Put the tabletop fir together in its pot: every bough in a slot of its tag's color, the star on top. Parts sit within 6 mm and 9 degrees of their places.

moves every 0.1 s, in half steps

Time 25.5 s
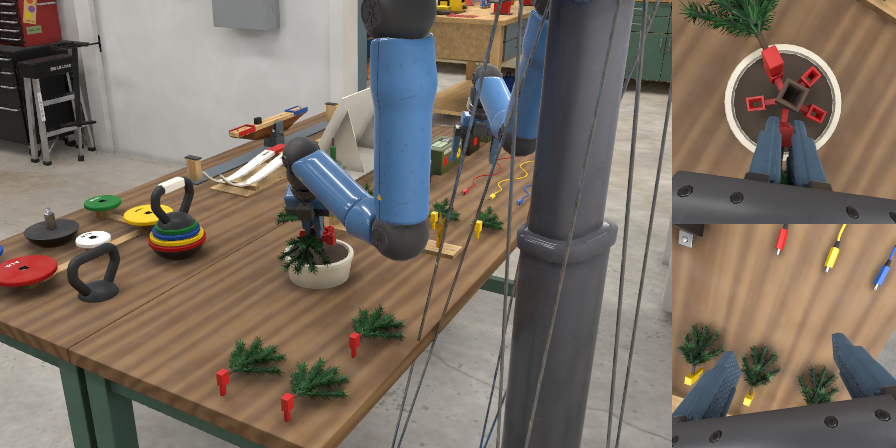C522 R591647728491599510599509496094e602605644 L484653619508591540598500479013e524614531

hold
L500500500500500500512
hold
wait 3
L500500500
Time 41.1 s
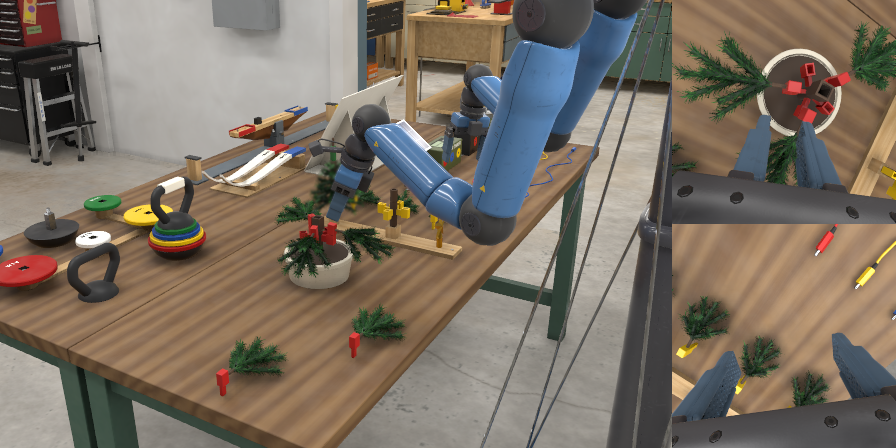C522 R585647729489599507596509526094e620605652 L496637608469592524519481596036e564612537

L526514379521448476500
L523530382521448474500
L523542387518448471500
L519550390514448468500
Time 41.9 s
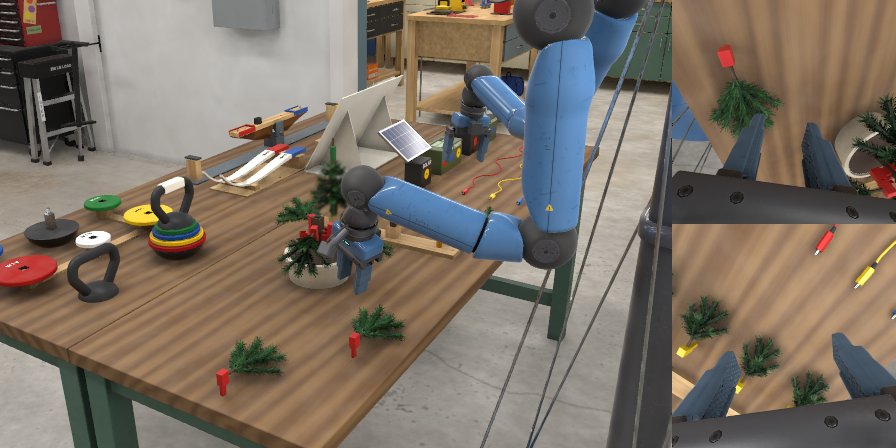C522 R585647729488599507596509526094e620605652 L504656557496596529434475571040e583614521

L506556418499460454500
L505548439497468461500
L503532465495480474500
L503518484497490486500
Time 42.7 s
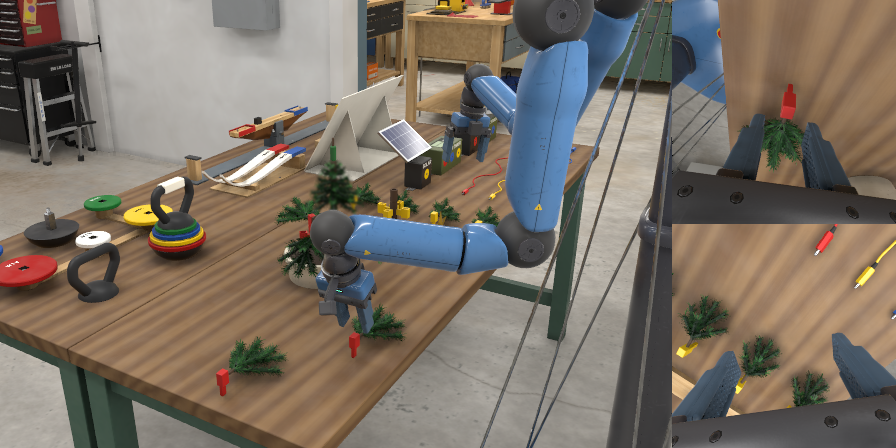C522 R585647729489599507596509526094e620605652 L505667543518594530414500550040e575614523

L498522501
L496544501498504501485
L498546501
L500538500501500502460
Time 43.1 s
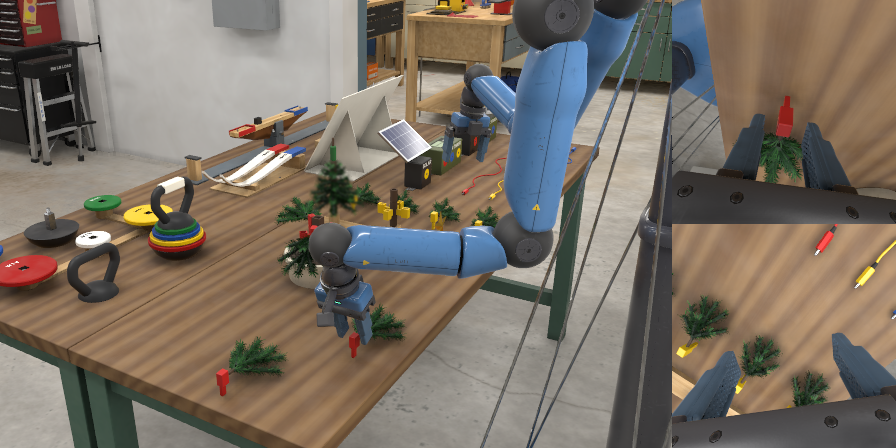C522 R585647729489599507596509526094e620605652 L505674543518594529415501552040e574614523

L502522499501500502500
hold
hold
hold
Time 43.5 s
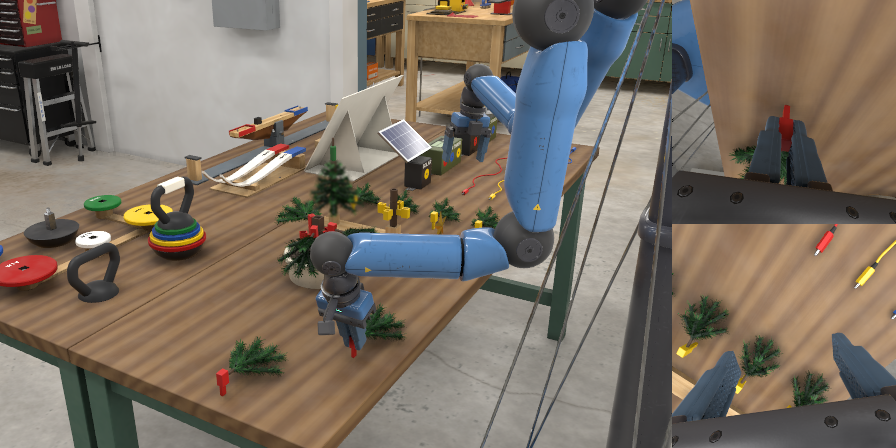C522 R585647729489599507596509526094e620605652 L505677543517594529415500552013e574614523

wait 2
L499496498
L499490498
L497470499494496500500
L495452498486490503500
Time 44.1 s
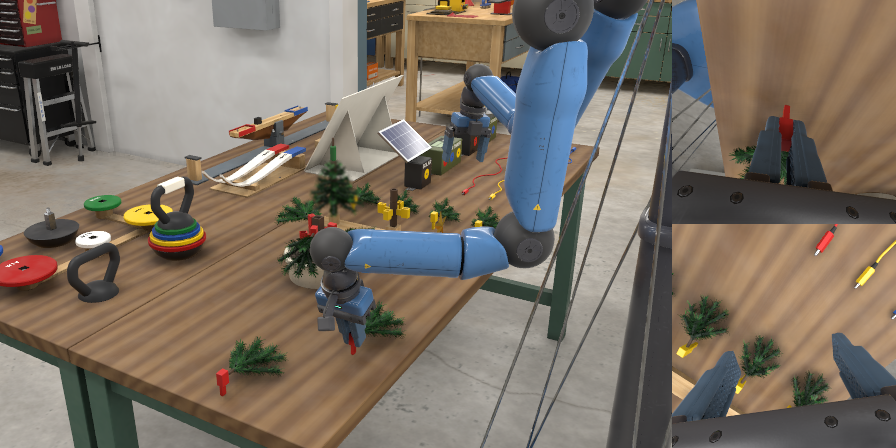C522 R585647729489599507596509526094e620605652 L504674543517595527414501551013e574614523

L484442491470478510500
L471438484458464519500
L460438482456454526500
L452442483460450531500
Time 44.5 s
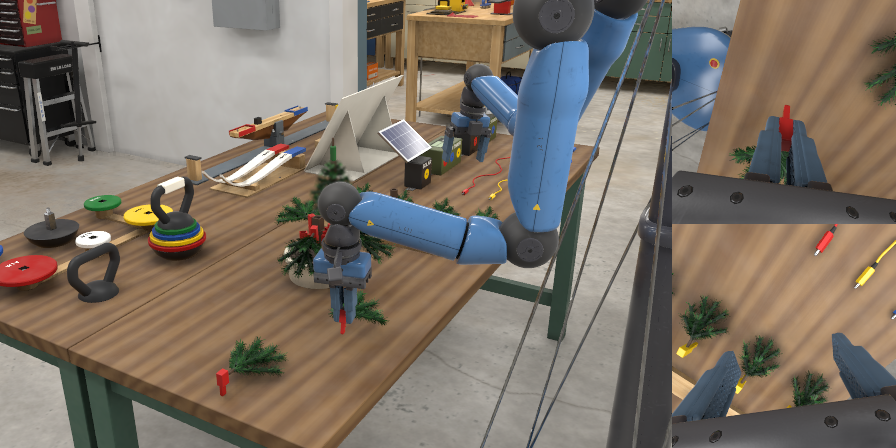C522 R585647729489599507596509526094e620605652 L498660540500600502404499527013e576614523

L445446487468446536500
L440448493478444539500
L437448502487442542500
L438450511496442544500
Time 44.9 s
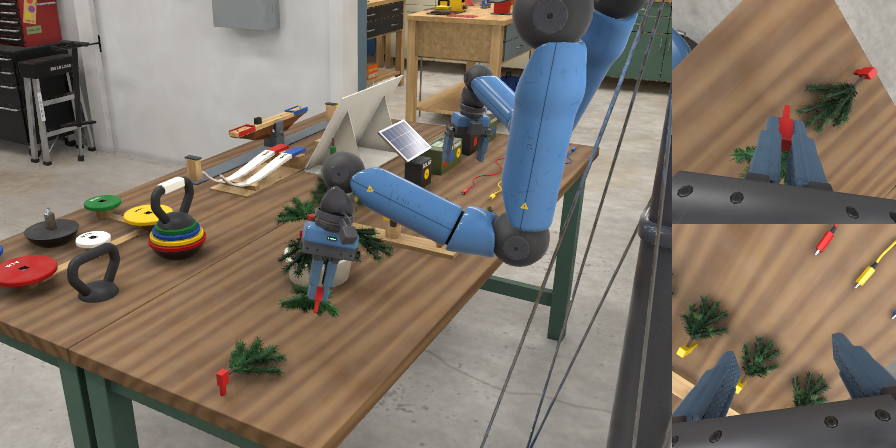C522 R585647729489599507596509526094e620605652 L485648538475594478405472487013e572614525

L443450524507442544500
L445452538518444540500
L450454557531446534500
L459458577541448528500
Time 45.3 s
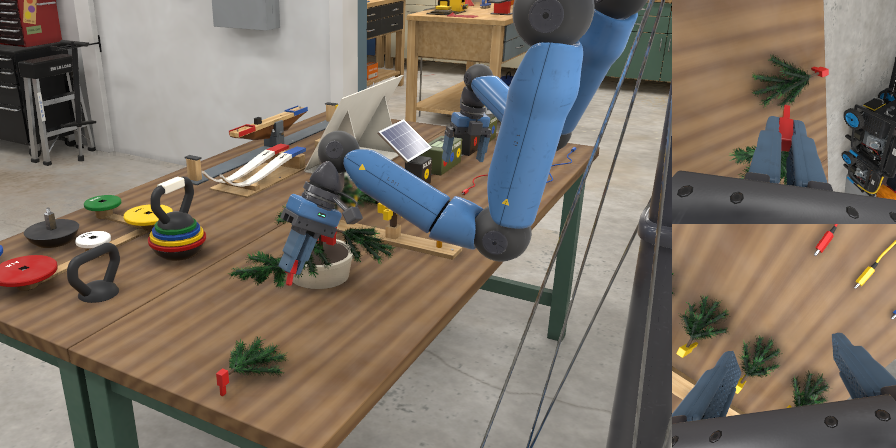C522 R585647729489599507596509526094e620605652 L473638547459587474432452445013e565613529

L470464597548450517500
L479470613551454506500
L493476621547462496500
L502484624544466491500
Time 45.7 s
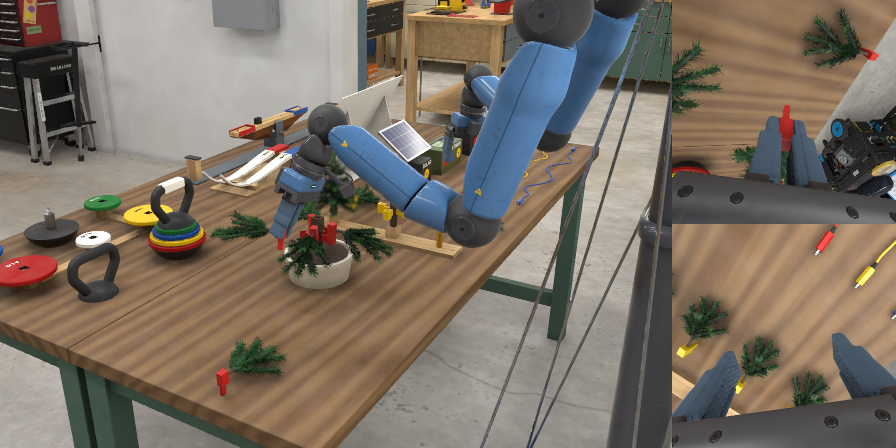C522 R585647729489599507596509526094e620605652 L468631567458590489458470414013e554610537

L510492623535470486500
L514496620528472484500
L517504619521474487500
L519512618513474489500
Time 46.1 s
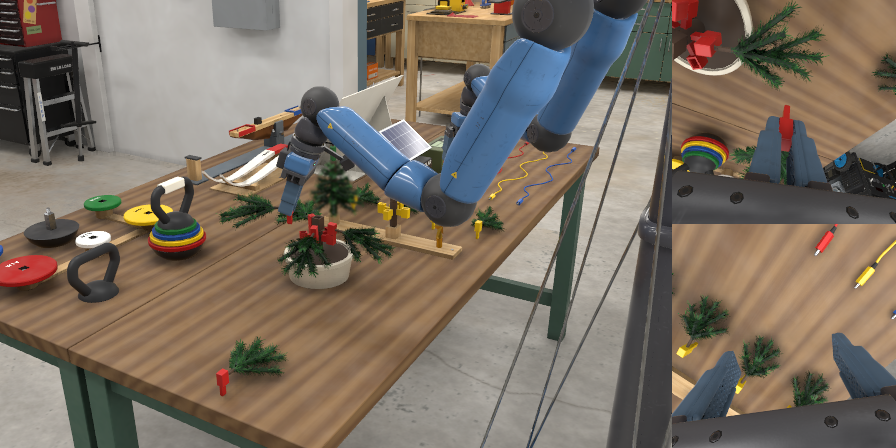C522 R585647729489599507596509526094e620605652 L470630595468595503479496402013e546605549

L519520616508474493500
L518528610504474499500
L515540588500472506500
L509548563499474511500
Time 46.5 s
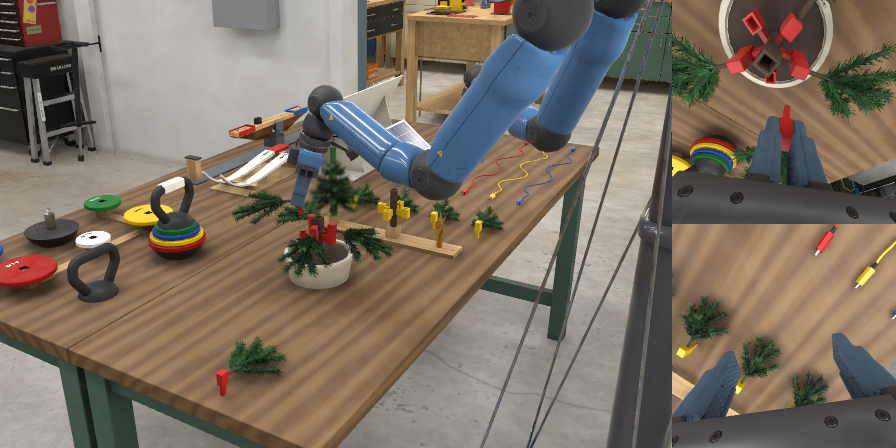C522 R585647729489599507596509526094e620605652 L474635620471596501499501400013e543598562

L505544532499484509500
L501534508499492504500
L499518498
hold
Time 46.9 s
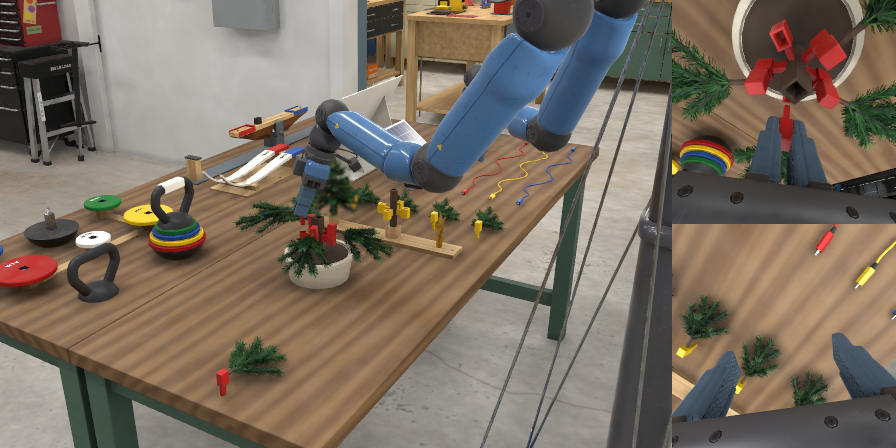C522 R585647729489599507596509526094e620605652 L475644626466594497511500401013e544597565

L499500498
hold
hold
hold
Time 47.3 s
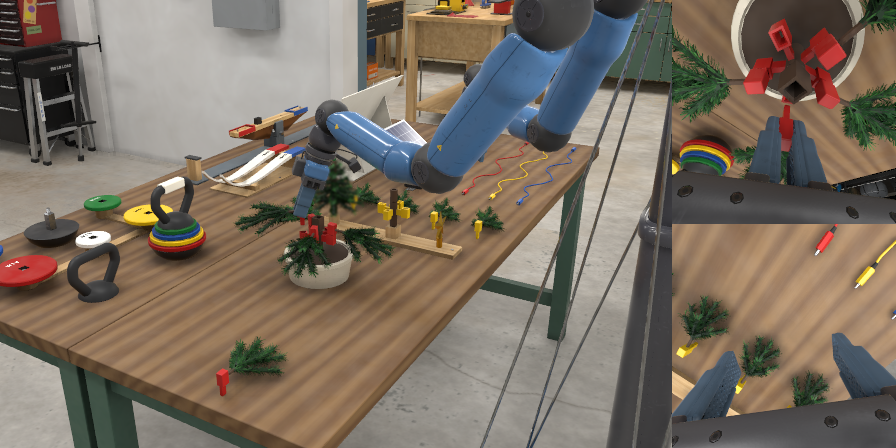C522 R585647729489599507596509526094e620605652 L475644626466594497510500401013e544597565

hold
L502504499
L504508499499500503500
L504510499
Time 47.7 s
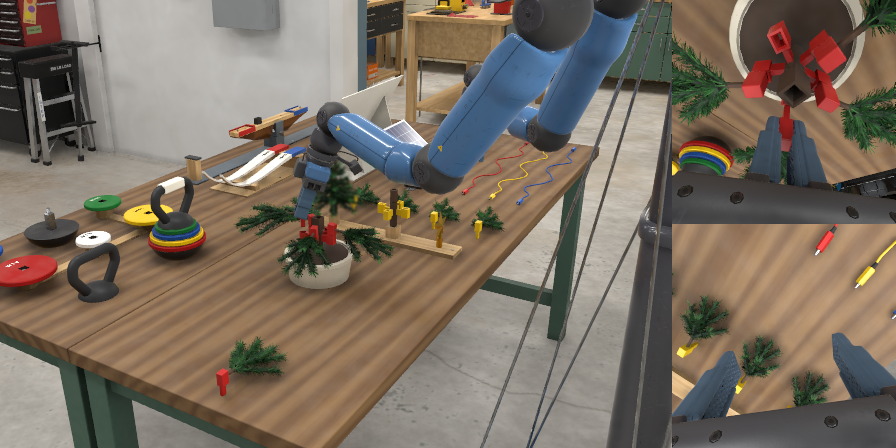C522 R585647729489599507596509526094e620605652 L476645626465594496510500401013e544597565

L502510499
L500510500
L499510498
L499508498
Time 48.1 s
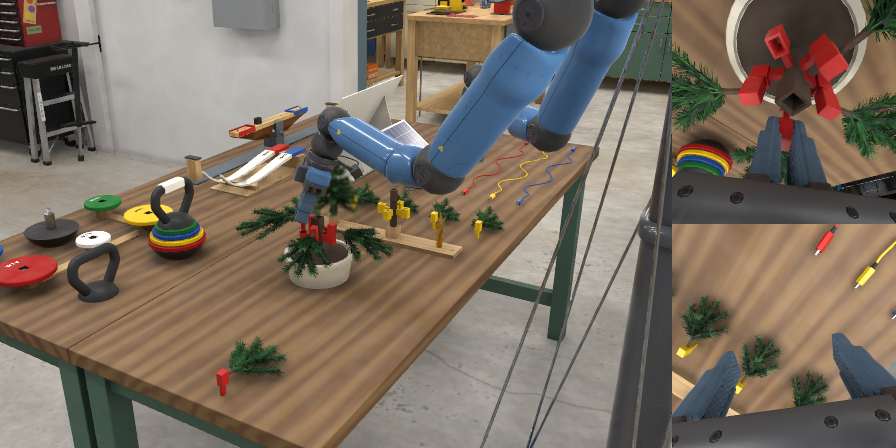C522 R585647729489599507596509526094e620605652 L476648626465594496510500401013e545597565

L500510500
L500510500
L502510499
L502510499
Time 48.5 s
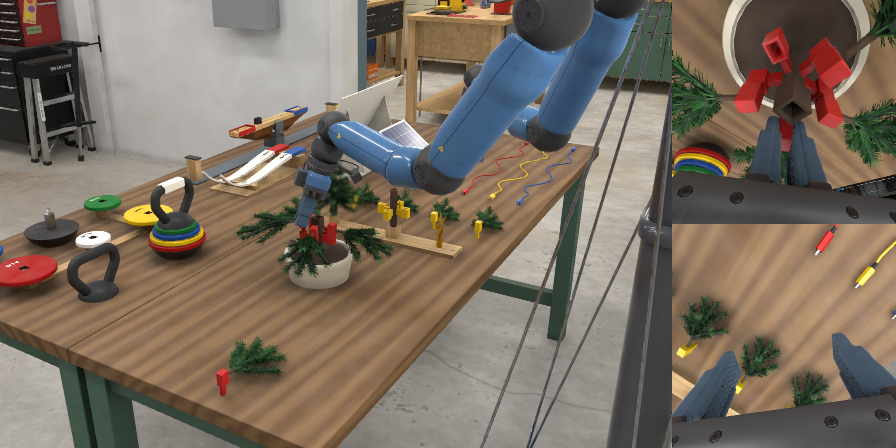C522 R585647729489599507596509526094e620605652 L476650626465594496510500401013e545598565

L500510500
L500510500
L500510500
L500510500
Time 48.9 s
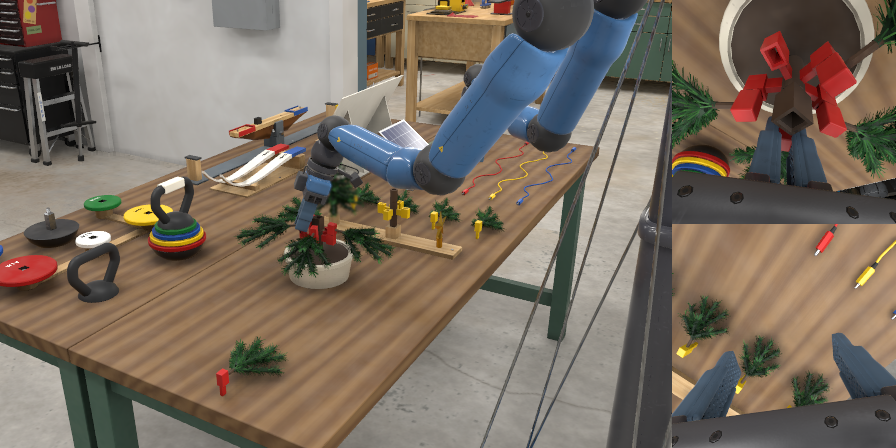C522 R585647729489599507596509526094e620605652 L476653626465594496510500401013e545598565

L500508500
L500506500
hold
hold
L502502499500502500512
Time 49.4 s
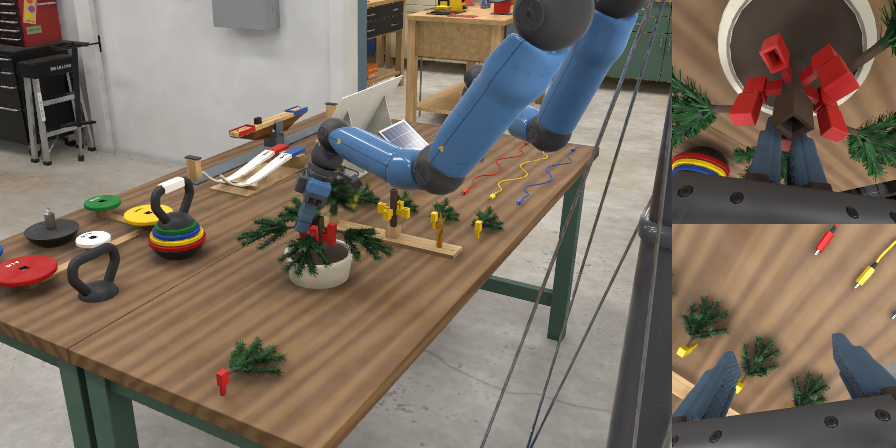C522 R585647729489599507596509526094e620605652 L476654626465594496510500401013e545597565

hold
hold
hold
hold
hold
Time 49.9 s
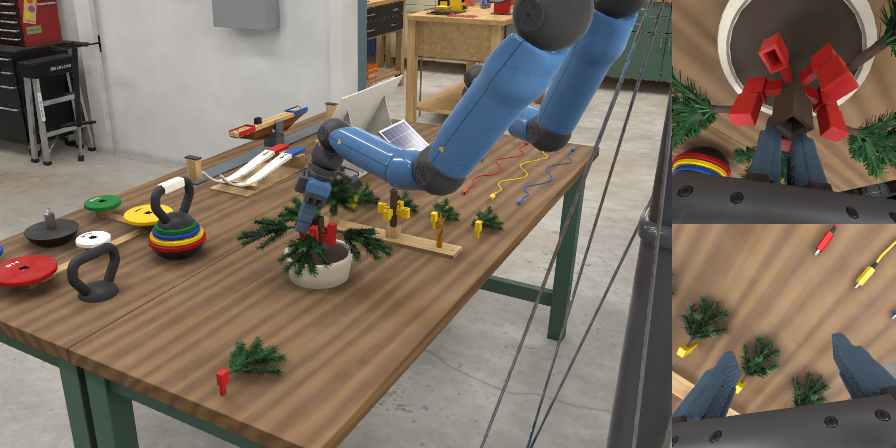C522 R585647729489599507596509526094e620605652 L476654626465594496510500400013e545598565

hold
hold
hold
L499484498
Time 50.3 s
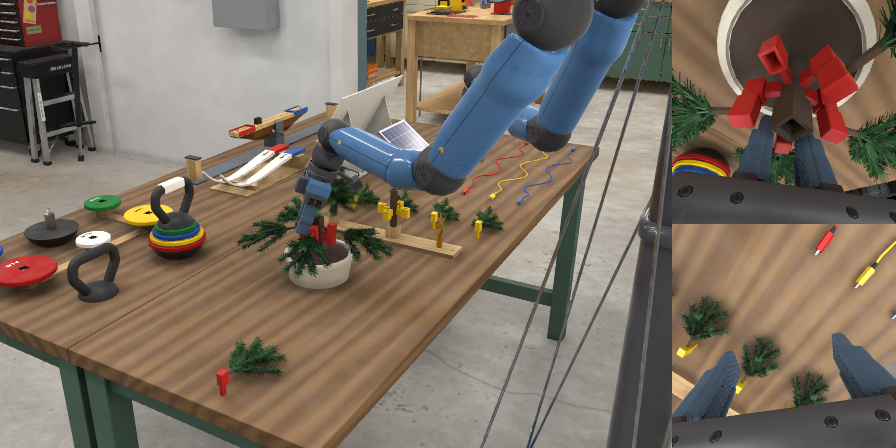C522 R585647729489599507596509526094e620605652 L476654626465594496510500400025e545598565

L499458498500500500515
L493436486499516504500
L484426465495542510500
L474434435489556512500
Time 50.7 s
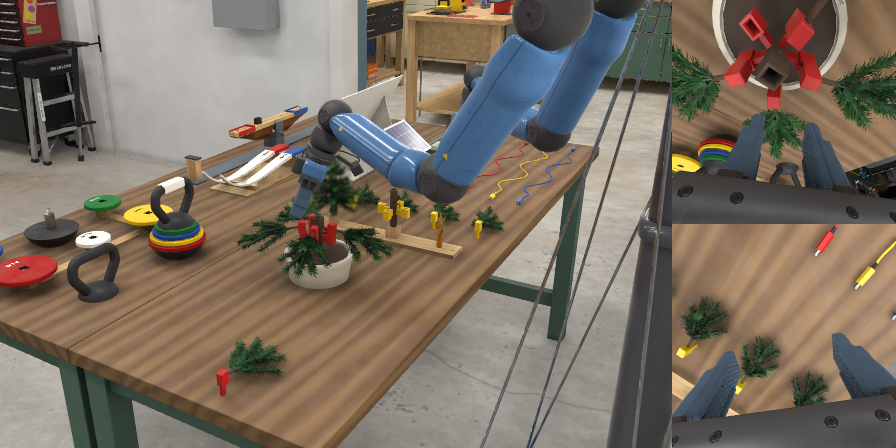C522 R585647729489599507596509526094e620605652 L474642623462592501494498400040e546600561

L466452406487560511500
L463472390482558508500
L463486386479554507500
L463498386477550506500
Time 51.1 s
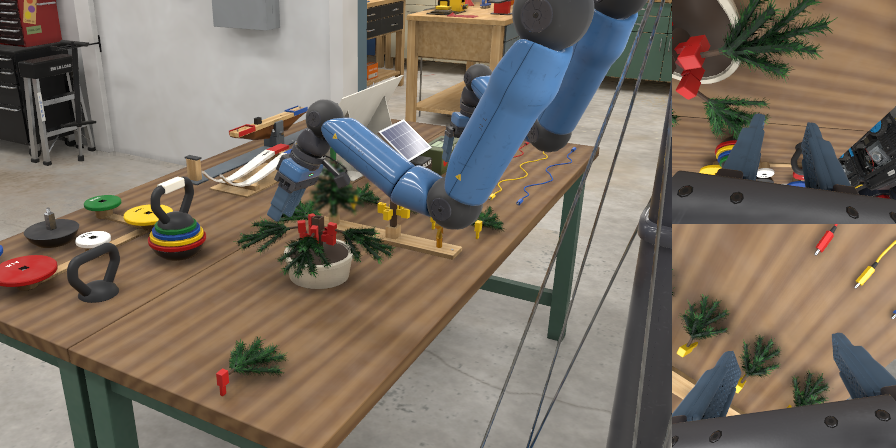C522 R585646729489599507596509526094e620605652 L465634597457590508449483416040e549607547

L465508385474550505500
L468514386473548503500
L469520386471546501500
L471526385468546500500
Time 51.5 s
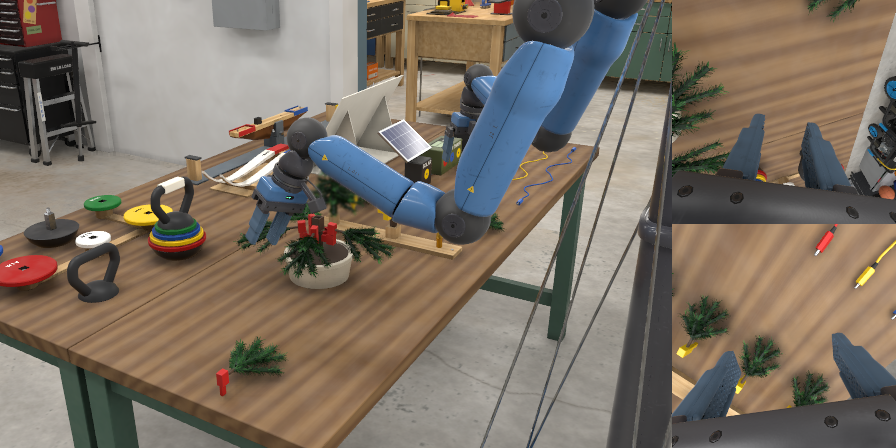C522 R585647729488599507596509526094e620605652 L458638571458591504423467445040e551610536

L471530385466546501500
L473534384465546497500
L474536386463546496500
L474538386459546493500
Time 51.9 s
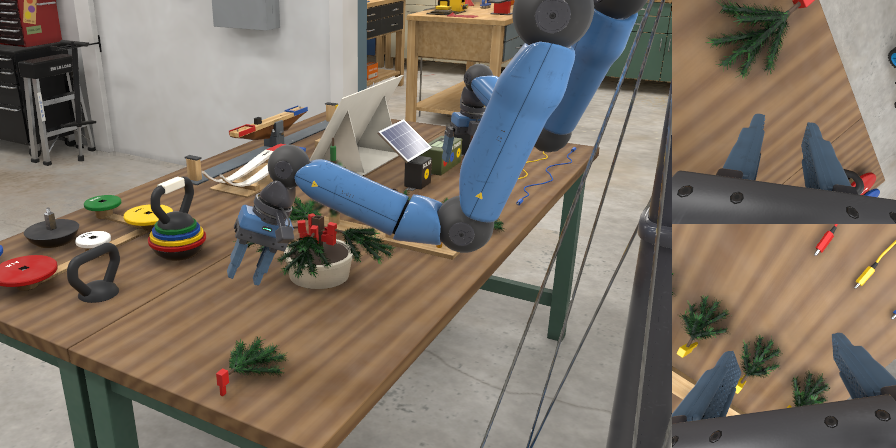C522 R585647729488599507596509526094e620605652 L452646545461592494409460486040e551610530

L476540386458546489500
L477544389458546483500
L478550391454546478500
L481554407457544474500
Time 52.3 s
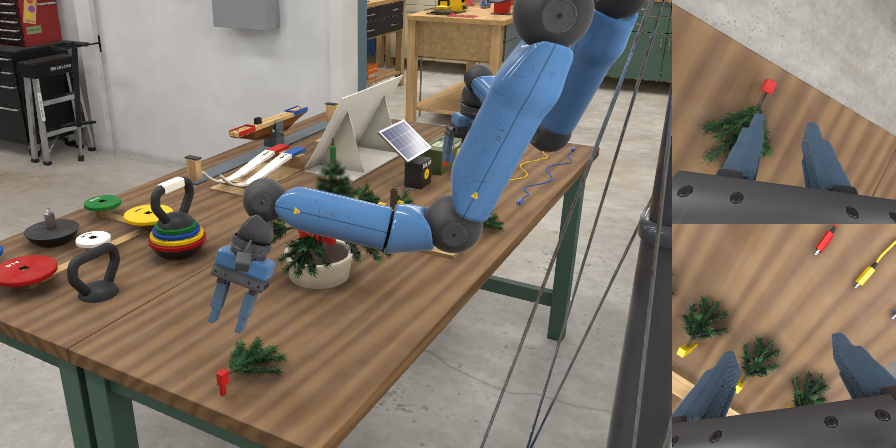C522 R585647729488599507596509526094e620605652 L447657521469592477407477530040e545609527

L487556431463538472500
L494548458473528476500
L498534482483518482500
L501518496490510491500
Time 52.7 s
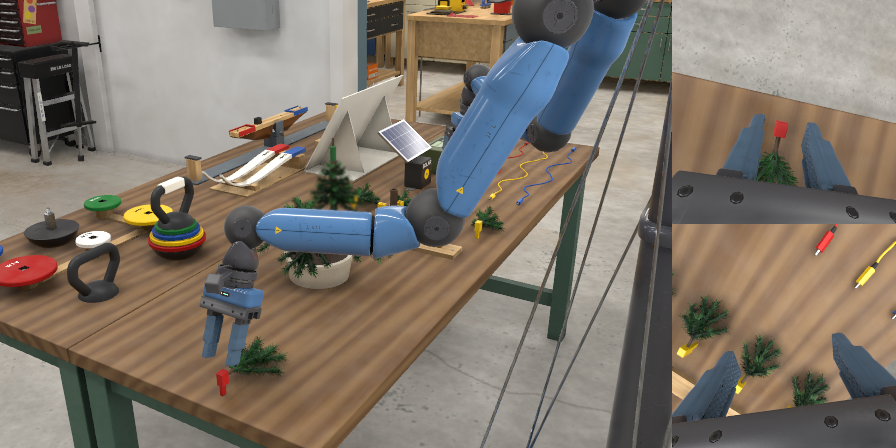C522 R585647729489599507596509526094e620605652 L446666513479592466413499549040e538606526

hold
L503500501
L500500500500500500500
L500500500
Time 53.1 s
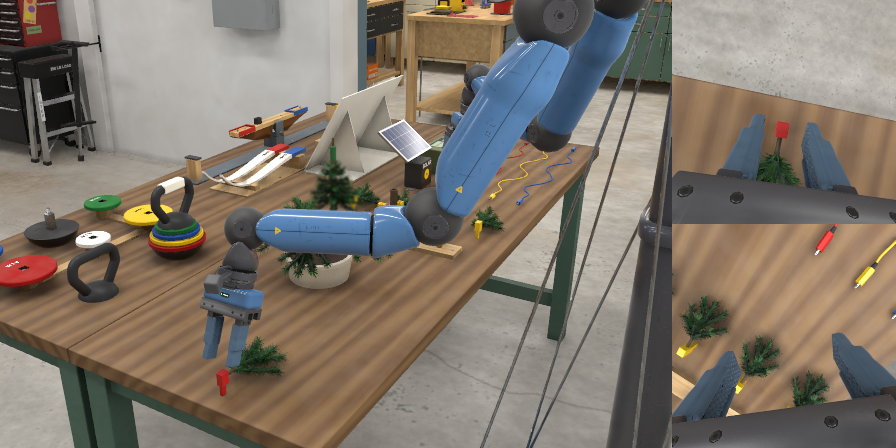C522 R585647729489599507596509526094e620605652 L446666513479591465413500550040e537605526

hold
hold
L500514500500502500500
L499534498500504500485
L499544498500504500500
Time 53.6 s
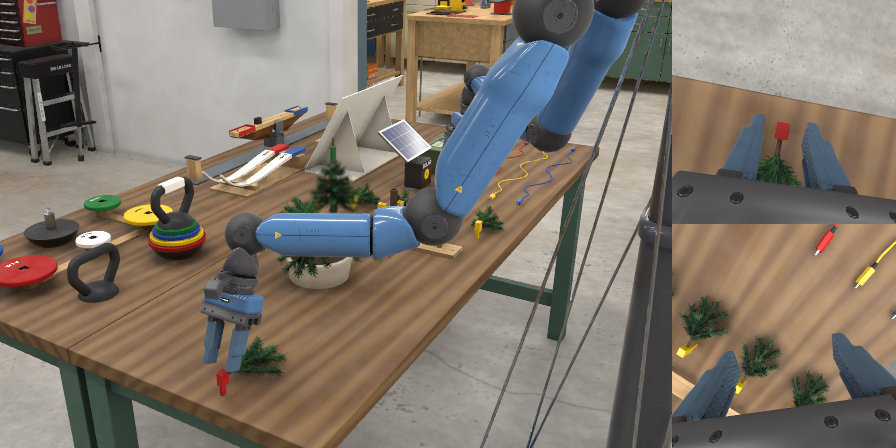C522 R585647729489599507596509526094e620605652 L446670513479591465414500551040e537605526

L499542498500502500460
L500530500
hold
hold
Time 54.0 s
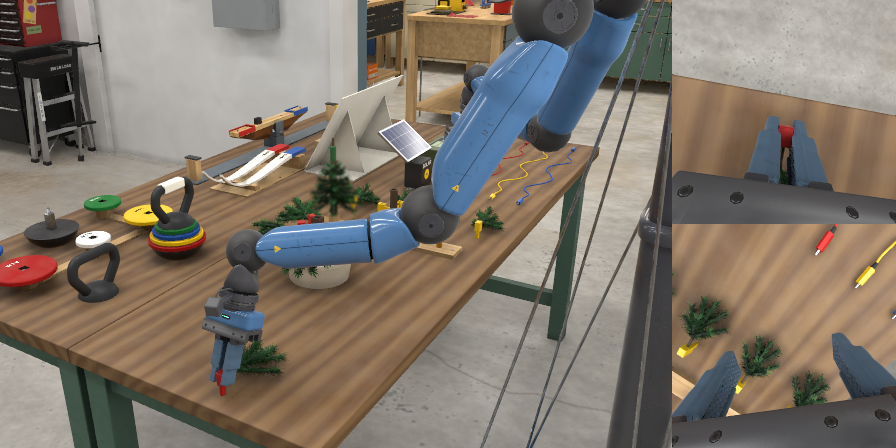C522 R585647729489599507596509526094e620605652 L446677512479591465415500552013e536605526

hold
hold
L500494500
L500476500
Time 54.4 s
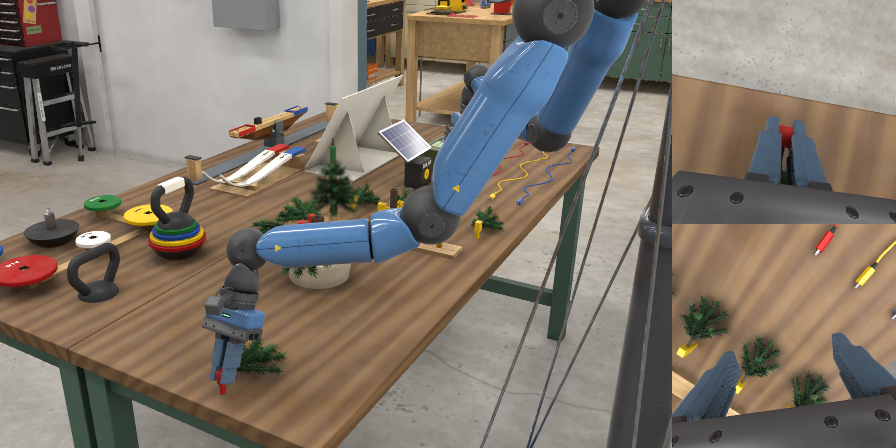C522 R585647729489599507596509526094e620605652 L446676513479591465415500552013e536605526

L501450502501502502500
L507426514504506505500
L516408535508510506500
L523400555511512507500
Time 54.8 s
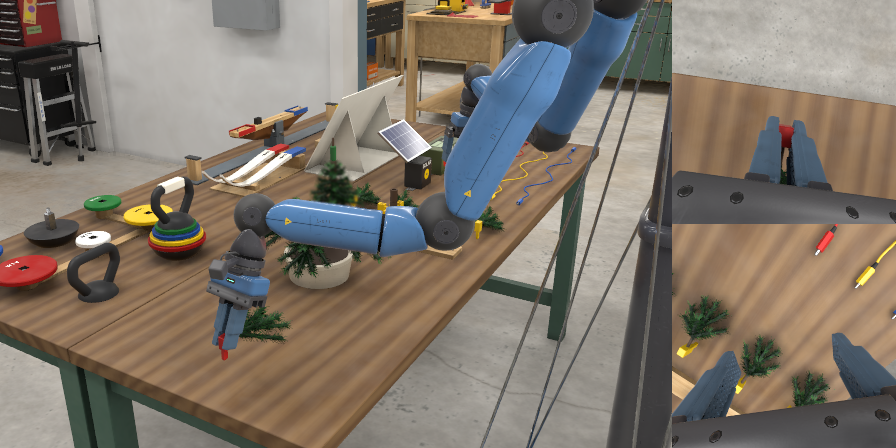C522 R584647729489599507596509526094e620605652 L447661516474592469417495556013e542607526

L530404570510514505500
L536416581510516503500
L539426590509514501500
L542434598506514500500
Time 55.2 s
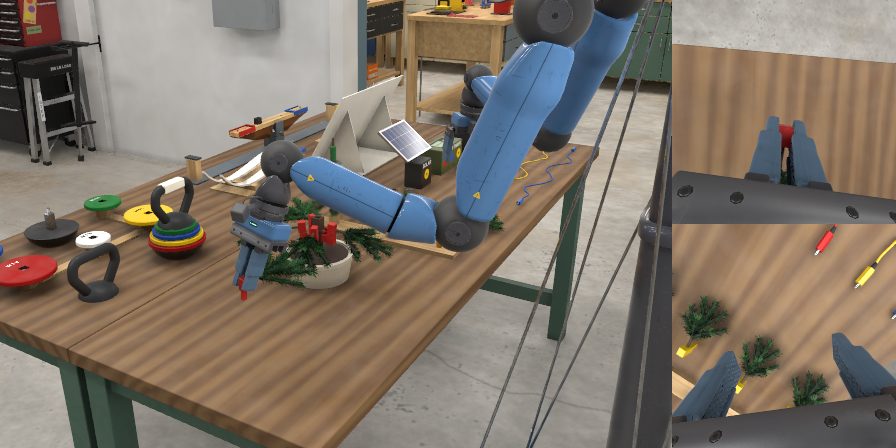C522 R585647729489599507596509526094e620605652 L456640536468592480425488565013e548610529

L544444603504514499500
L545456607502512499500
L544466612500510500500
L545476614498508501500
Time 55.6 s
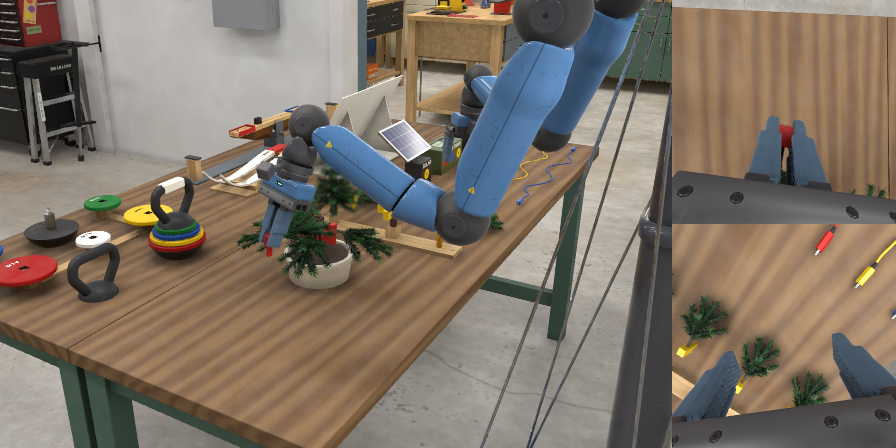C522 R585647729489599507596509526094e620605652 L466630560466592483431487571013e550610536

L546484615497506499500
L544490616497504499500
L543496614497504499500
L543500614499504498500
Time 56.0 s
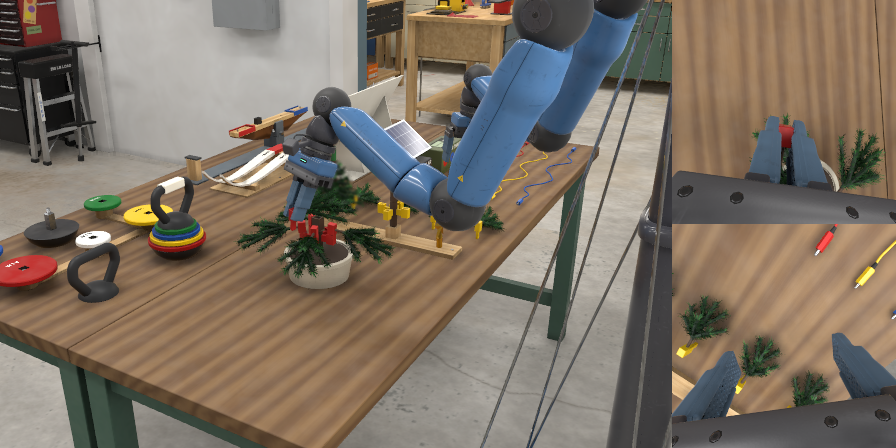C522 R585647729489599507596509526094e620605652 L476629586465592482433490574013e550607546

L545502614499502498500
L546506615499502496500
L543510614500502494500
L543514612500500494500
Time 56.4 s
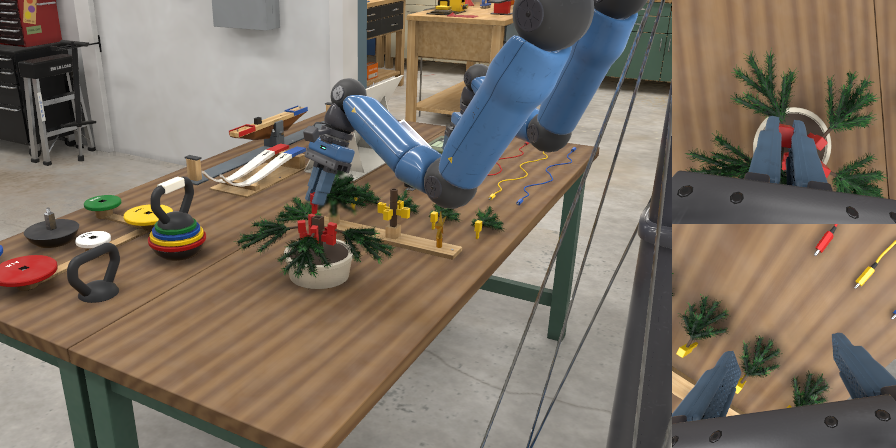C522 R585647729489599507596509526094e620605652 L486631612468593481434493574013e549602559

L541522613496500495500
L534534598492500496500
L522548577490500497500
L510550547491500499500
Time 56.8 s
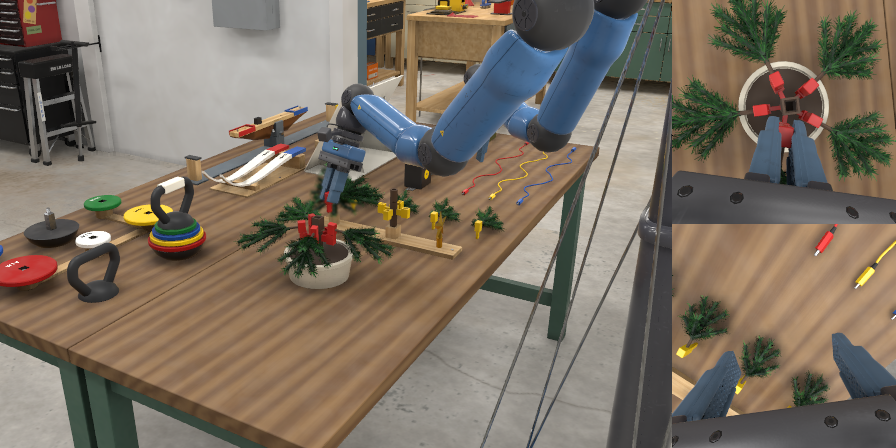C522 R585647729489599507596509526094e620605652 L492639632470592474433500574013e548592575

L502540518496500501500
L496524501
L497510497500500500500
hold
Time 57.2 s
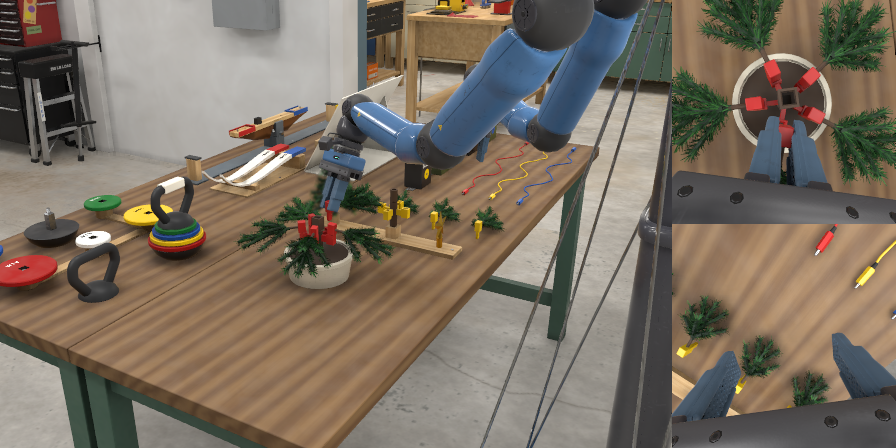C522 R585647729489599507596509526094e620605652 L492644633470591472433500574013e547589578

hold
L500498500
hold
hold
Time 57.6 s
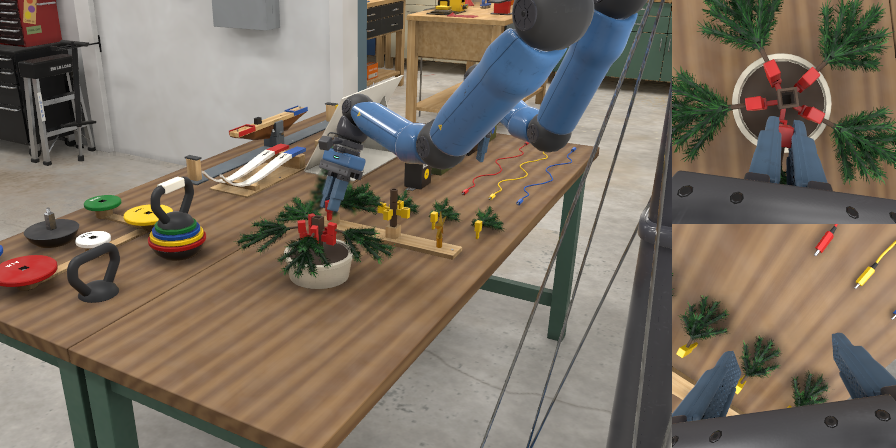C522 R585647729489599507596509526094e620605652 L492644633470591472433500574013e547589578

L499502498
L499508498502500499500
L499510498
L500510500
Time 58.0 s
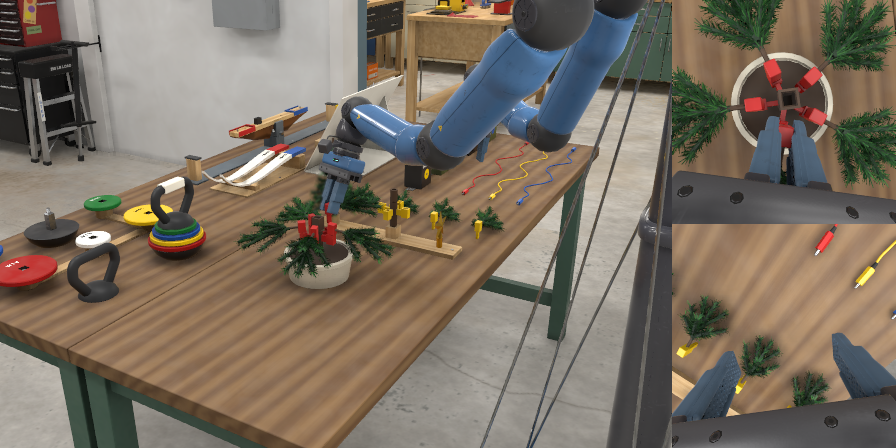C522 R585647729489599507596509526094e620605652 L492646632470592473433500574013e547590578

L500510500
L500510500
L502510499
L500508500
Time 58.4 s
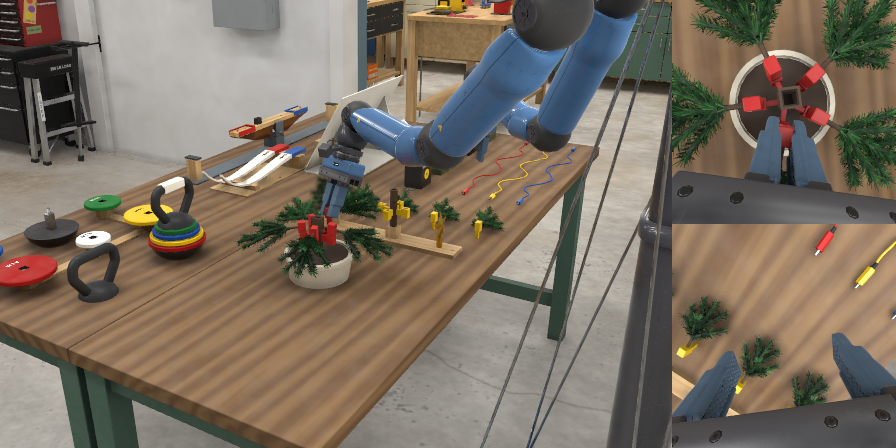C522 R585647729489599507596509526094e620605652 L492648632470592473433500574013e547590578

L500510500
L500510500
L502510499
L500508500
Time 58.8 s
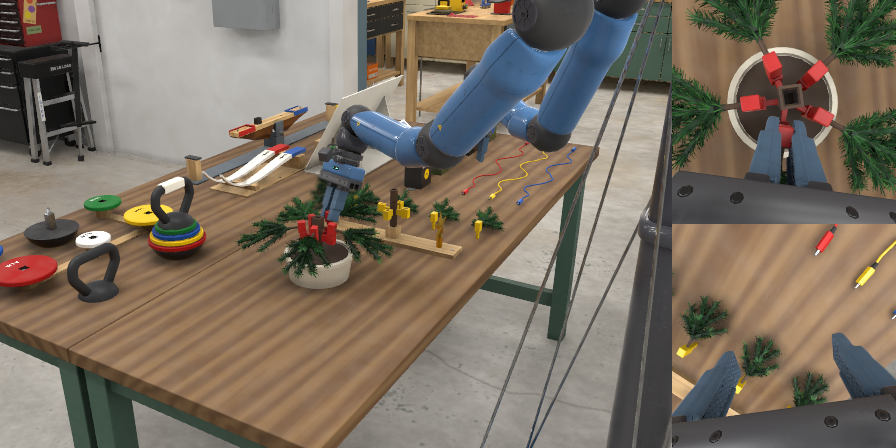C522 R585647729489599507596509526094e620605652 L492651632470592473433500574013e547589578

L500510500
L500510500
L500510500
L500510500
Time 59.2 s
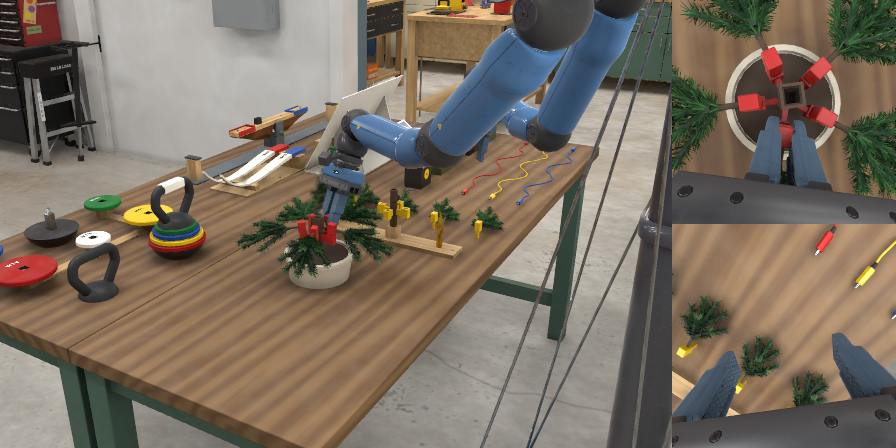C522 R585647729489599507596509526094e620605652 L492653632470592473433500574013e547589578

L500506500
L500502500
hold
hold
R488498489503512509460 L500500500500500500512
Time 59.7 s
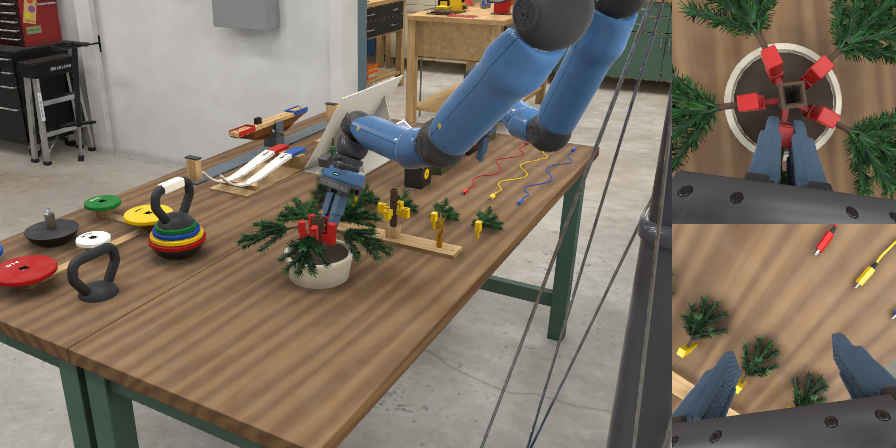C522 R585647729489599507596509526094e620605652 L492654632470592473433500574013e547589579

R475498475507528521460 L500496500
R460496459507544527460 L502476499
R451494449504554530500 L501454497503502501527
R453494448498554526460 L502448487508512504500
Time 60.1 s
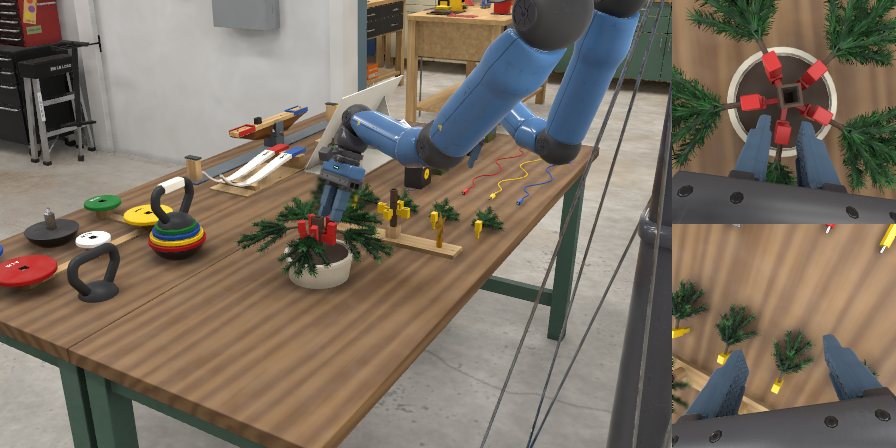C522 R576646721474595517596527497070e623610640 L492648633470592474434499575035e548590577

R458496451494550521470 L505448477515522506500
R460496452491548518500 L509450470516526505500
R457496449487552517500 L517456450516530505500
R454496446483556518500 L525464432516532505500
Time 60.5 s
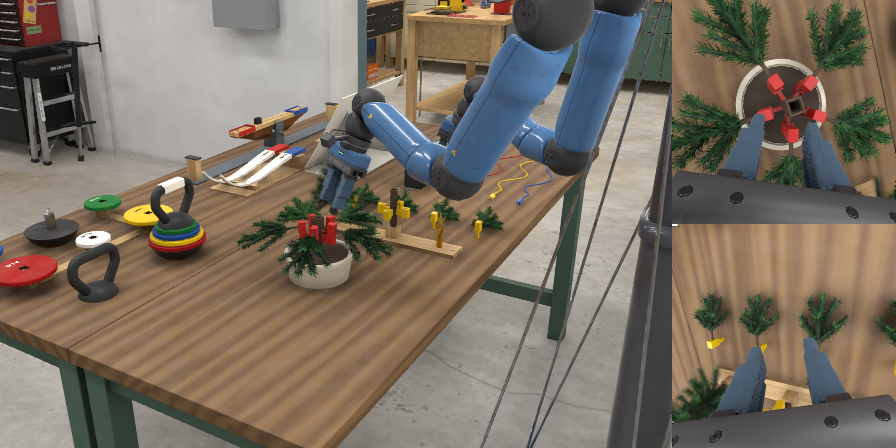C522 R568645711469592522585538464040e625612630 L493638627464592489447489584040e554602563

R450496441479560520500 L534474419516532503500
R446496436475566519500 L540484408513534500500
R443496433471568520500 L549490403510534499500
R443496431467566522500 L552494404508532497500
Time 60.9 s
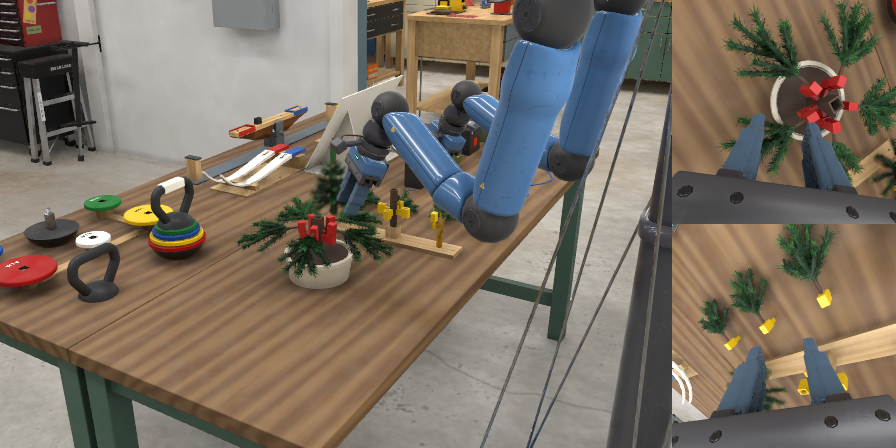C522 R555644696466591522546537419040e625613625 L503633606463592512473477593040e566612539

R443496431465566520500 L554496403505532496500
R443496433464564519500 L553496402502532495500
R448496440464560519500 L547494410501528496500
R455498450468554517500 L541494423499522496500
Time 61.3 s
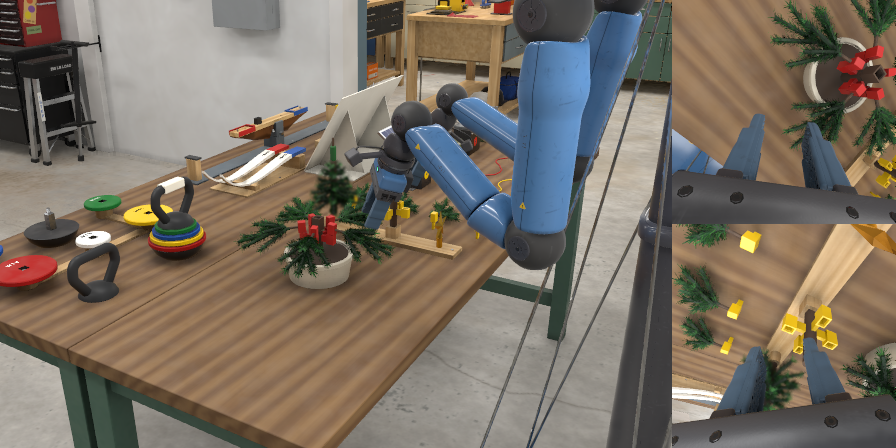C522 R542643681462591516496516401040e624613623 L514631585469592523495475597040e580614519

R469500464475540513500 L533496442499518498500
R480500477482526510500 L521498463499512498500
R490500489489514506500 L511498482
L504500494500502500500
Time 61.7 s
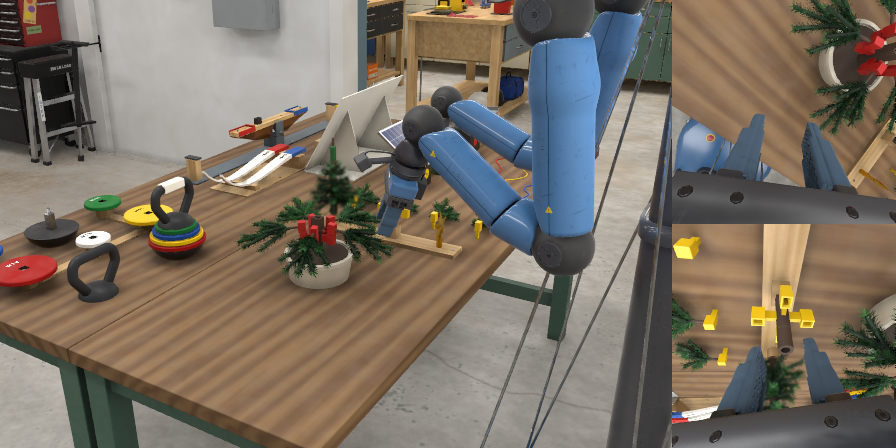C522 R537644675458590512473501404040e623613622 L520631575473593525503475597040e588613513

L500500500
hold
hold
R498502501
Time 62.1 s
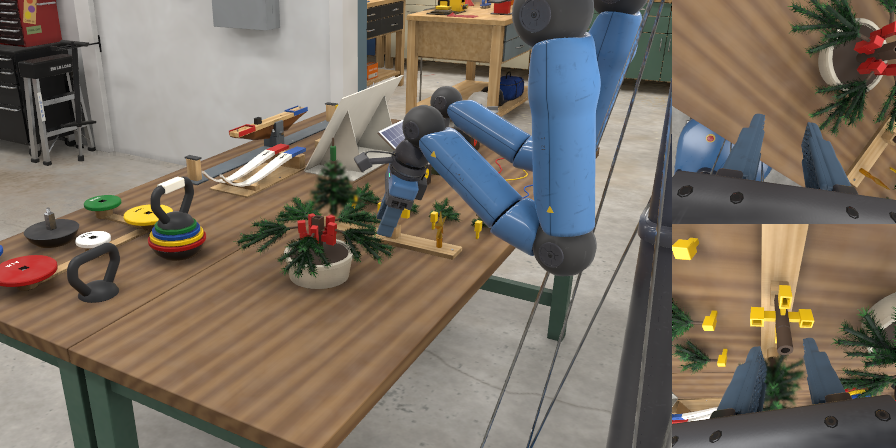C522 R537644675458590512474500404040e623613622 L520631575473593525504475597040e588613513

R492514503
R485528505500502500500
R480536505
R479538505501502502490
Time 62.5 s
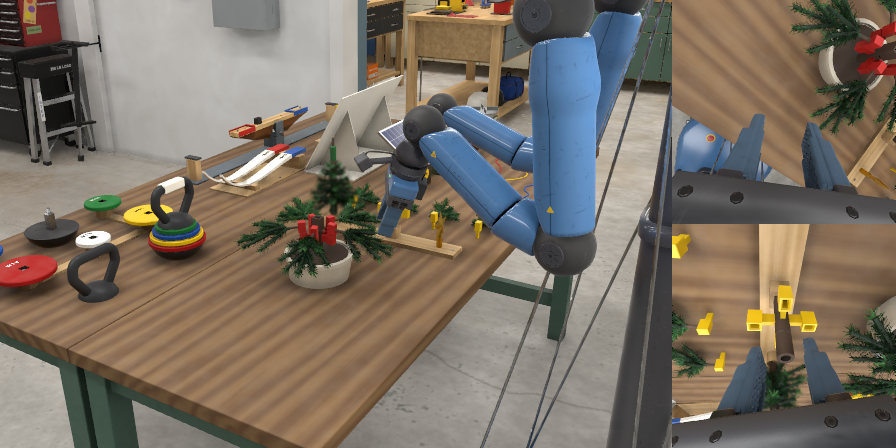C522 R535648676458590512473500404040e622613623 L520631575473593525504475597040e588613513

R483532506
R489524504500502500460
R494514502
R498504501500500500500
